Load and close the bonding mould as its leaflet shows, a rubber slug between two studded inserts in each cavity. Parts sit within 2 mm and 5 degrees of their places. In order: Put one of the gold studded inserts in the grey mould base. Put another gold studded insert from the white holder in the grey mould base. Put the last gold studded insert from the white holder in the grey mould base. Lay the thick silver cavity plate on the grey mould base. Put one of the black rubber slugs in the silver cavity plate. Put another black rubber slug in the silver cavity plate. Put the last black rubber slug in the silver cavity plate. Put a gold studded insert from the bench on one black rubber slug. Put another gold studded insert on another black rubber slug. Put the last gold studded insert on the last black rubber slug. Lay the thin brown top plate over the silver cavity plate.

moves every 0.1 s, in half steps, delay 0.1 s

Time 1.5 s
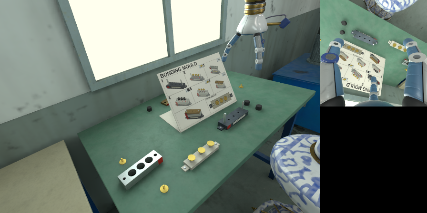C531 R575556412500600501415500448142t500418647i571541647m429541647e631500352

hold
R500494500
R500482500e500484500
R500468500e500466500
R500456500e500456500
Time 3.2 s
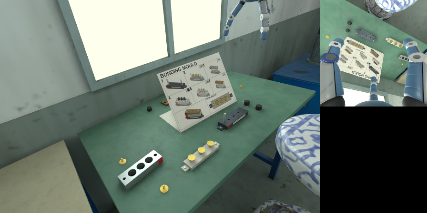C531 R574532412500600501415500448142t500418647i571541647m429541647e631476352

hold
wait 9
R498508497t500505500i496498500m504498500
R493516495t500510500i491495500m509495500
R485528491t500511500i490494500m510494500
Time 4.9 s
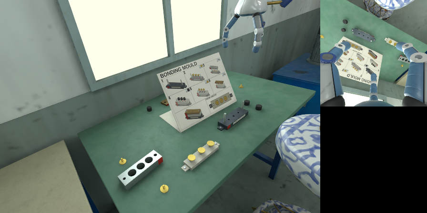C531 R569543408500600501415500447114t500434647i556532647m444532647e630476352

R467570478500498500500t500506500i491495500m509495500
R466568476500496500500t500508500i491494500m509495500
R466570476t500508500i491494500m509494500
R467570475500498503500t500508500i490494497m510494497
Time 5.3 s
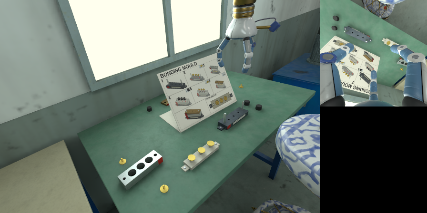C531 R562558403501600501416501445092t500442647i545526647m455526647e626476355

R469568476500498503500t500508500i490494493m510494493
R467568478500496500500t500508500i489494489m510494489
R466570476500496500500t500509498i490494489m511494489
R466570476t500511493i497498494m504498494
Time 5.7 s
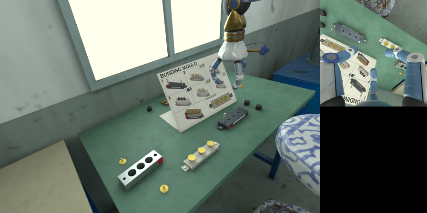C531 R555574398501600500417501444063t500452647i531517638m469518638e620478360

R467570475501498502500t500512489i497499496m503498496
R467570478501496502500t500512488i498499498m502499498
R467570478t500510495
R469570476498498501500t500508499i488493494m512493494
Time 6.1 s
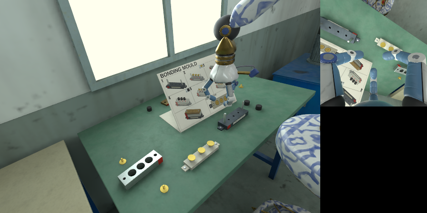C531 R547590393501600501419501442046t500468635i526515633m474515633e610480365

R470572478t500497501i499500500m501500500
R471572479501498502500t500498497
R472568481501496502500t500499498i505503503m495503503
R476564483t500505498i493496497m507496497
